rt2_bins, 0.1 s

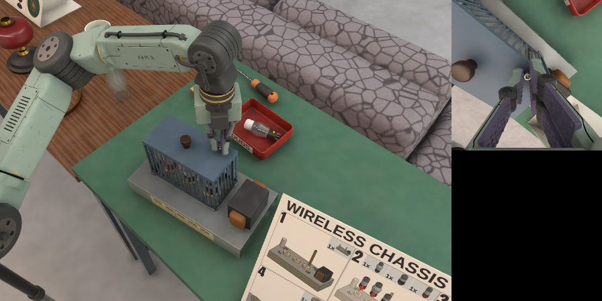R 703 -100 198, 0 0 -100, 88 -47 0, 7. Base. Camera 452 -512 833, 32 49 -81, 83 -56 -2

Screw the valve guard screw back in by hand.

0 128 128 128 128 127 82 255 128 128 128
